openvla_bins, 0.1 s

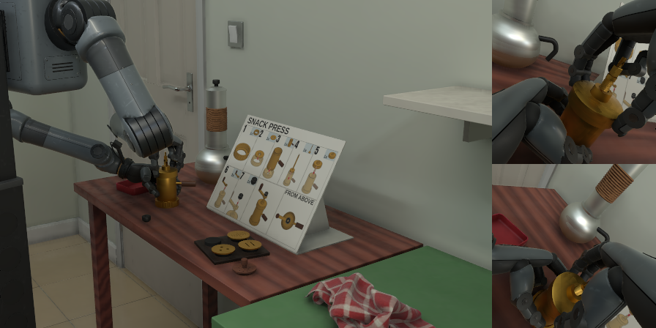R -232 15 1864, 0 96 26, 60 -21 77, 59, tips 17 8 124, 27 83 124, 6 83 124, -14 43 56. L -232 78 1883, 54 64 -55, -79 16 -59, 50, tips 17 -13 124, 26 -78 125, 6 -80 124, -14 -42 56. Base. Camera 616, 0 -96 -27

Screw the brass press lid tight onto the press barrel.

128 128 128 128 142 131 116 128 128 128 128 128 128 128 128 128 128 128 128 128 128 128 128 128 128 93 128 128 128 128 128 128 128 128 128 128 128 128 128 128 128
